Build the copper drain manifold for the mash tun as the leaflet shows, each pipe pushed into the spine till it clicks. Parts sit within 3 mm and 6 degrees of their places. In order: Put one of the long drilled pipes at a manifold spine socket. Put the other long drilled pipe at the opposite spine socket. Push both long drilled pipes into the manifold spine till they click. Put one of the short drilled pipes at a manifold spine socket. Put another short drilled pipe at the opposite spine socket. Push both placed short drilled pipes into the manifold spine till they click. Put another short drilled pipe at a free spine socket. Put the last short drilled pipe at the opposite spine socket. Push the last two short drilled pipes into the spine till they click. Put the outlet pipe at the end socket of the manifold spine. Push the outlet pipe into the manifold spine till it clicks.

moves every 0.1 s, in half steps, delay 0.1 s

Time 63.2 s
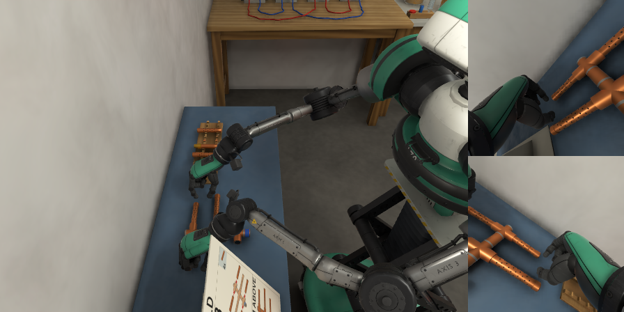C544 R469699417492597478401489491013t515527624i515567626m506543573r490540566l479539559e565662480 L468701357490595469599510499014t515474624i515433626m506456574r490460566l478461560e567658321

R500500500m500501501 L501500498
hold
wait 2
L499502498
R500502500 L497504495
R501508502498500499500 L498506493
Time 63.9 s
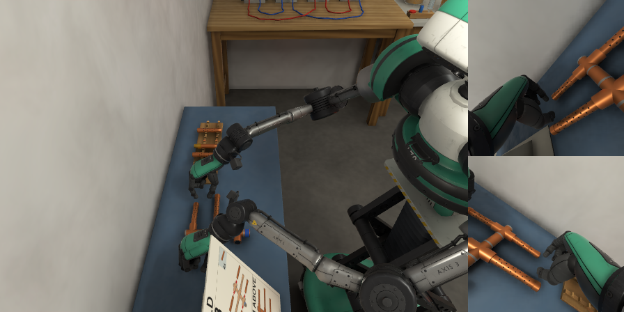C544 R469700417492597478401489491014t515527624i515567626m507544574r490540566l479539559e565662480 L467701357490595469599510499014t515474624i515433626m506456574r490460566l478461560e567658321

R501512502 L498510493
R499514502 L497516495
R500516500500498500500e501498504 L499516498
R501512498 L500514500
R501508498 L501510504
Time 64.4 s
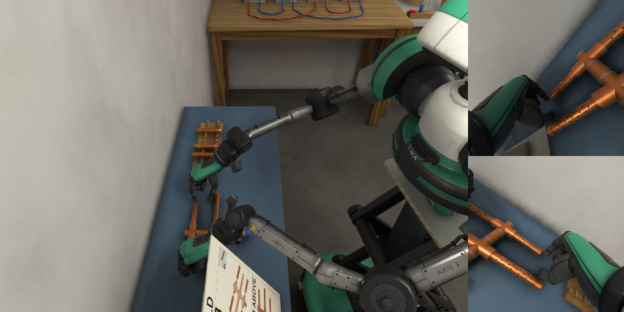C544 R469703417492597477401490490014t515527624i515567626m507544574r490540566l479539559e566662481 L467705356490595469599510499014t515474624i515433626m506456574r490460566l478461560e567659321

R500504492 L501504511
R500500487 L500500515498500499500
R501498484 L501498517
R501498482 L502498521
R501498477 L501498525
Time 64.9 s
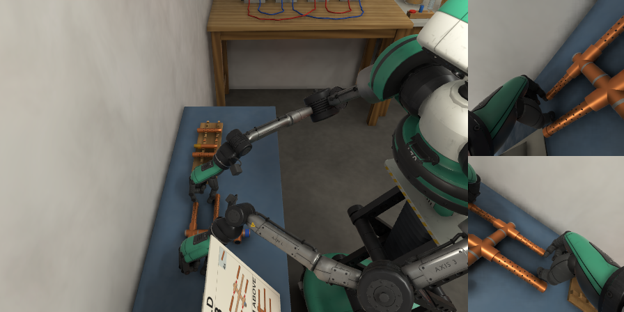C544 R469704415492597478401490491014t515527624i515567625m507544574r490540566l479539559e565663479 L467705358490594468599510500015t515474624i514431626m506456574r490460566l478461560e566659324

R502498473 L501498532502504501500i501502499
R502498471 L501498532i501504499
R502498471 L502500534i501505499
R502498471 Li502506499
Ri501501500 Li502507498
